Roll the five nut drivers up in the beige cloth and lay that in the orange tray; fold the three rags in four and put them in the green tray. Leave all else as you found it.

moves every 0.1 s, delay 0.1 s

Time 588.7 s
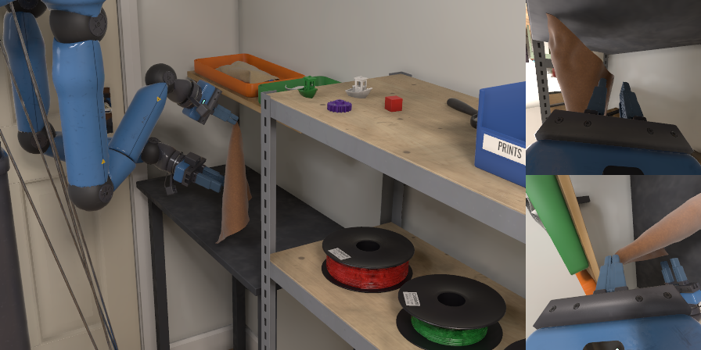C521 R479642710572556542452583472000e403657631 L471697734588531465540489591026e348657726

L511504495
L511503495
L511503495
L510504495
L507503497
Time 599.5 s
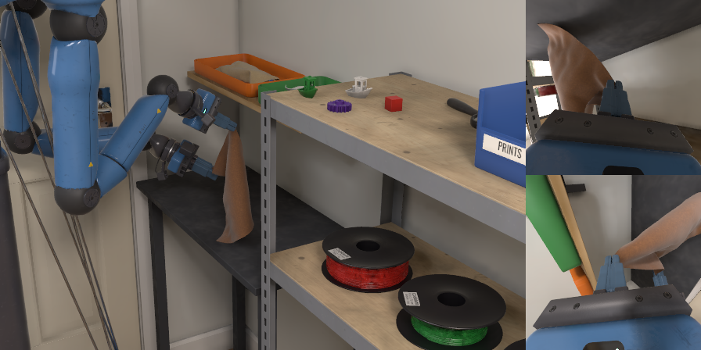C521 R478646707566554552457584467000e396656623 L464690740589545489528465589002e335656722

R497506497500494499500 L485489511516497502500
R497505497500494500500 L485489511516498502500
R497505496501495500500 L486488510516498502500
R497506496501494499500 L486487509515498503500
R497507496500494499500 L486486509515499503500
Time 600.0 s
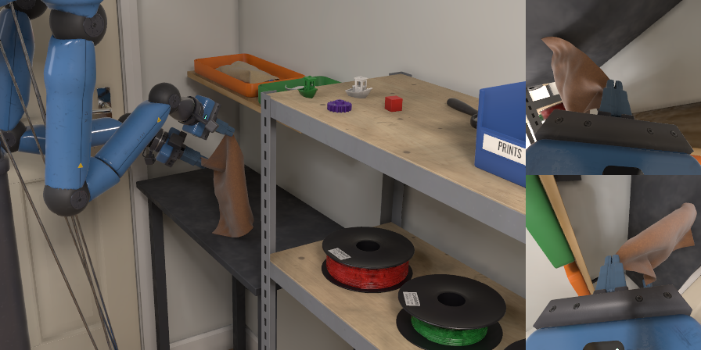C521 R476650706560553560462585463000e390655620 L456683746587549507527441576002e327654721

R497507496500494500500 L487486508516499504500
R497506497500494500500 L487485507516499504500
R497506497501494500500 L488484506515499504500
R497507496501494499500 L488484506515499504500
R498507496500494499500 L489483506515499505500
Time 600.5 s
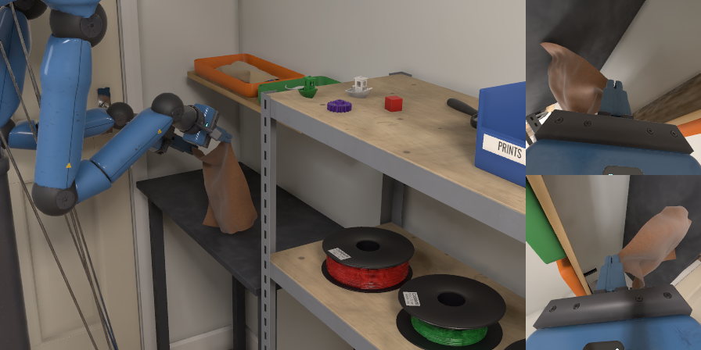C521 R474653704553552567467585460000e385654619 L449675750583551524531423556002e321652722

R498507497500495500500 L490482505514499505500
R498507497501495500500 L491482504513499505500
R498507497501495499500 L493481503512499505500
R498506497501495499500 L494481503511500505500
R498505498501496500500 L495483502510500505500
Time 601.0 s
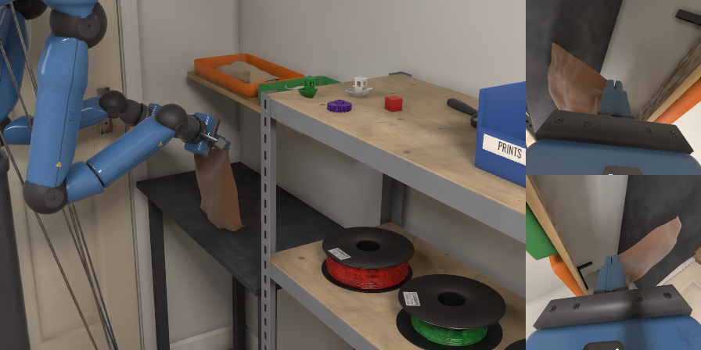C521 R473657702547550573473586457000e381653620 L444665752578550538538415536002e320652725

R498505498500497500500 L496486502508500504500
R499503499500497500500 L497490501506500503500
R500502500 L498494501504500502500
hold
hold
